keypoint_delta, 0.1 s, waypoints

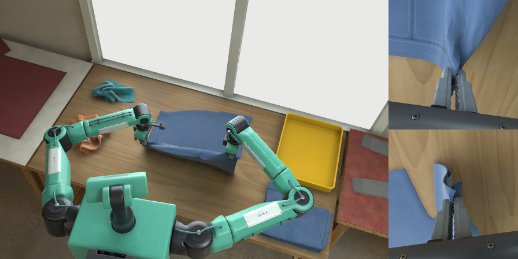R 213 1553 999, -1 100 -1, -33 -1 -94, 4. L -185 1668 1144, 0 100 0, -33 -1 -94, 6. Base. Camera 1780, 3 81 59, 100 -3 0

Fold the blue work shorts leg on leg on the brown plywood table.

R500500500499501496502501505 L499501499499499496502499505 B569488500
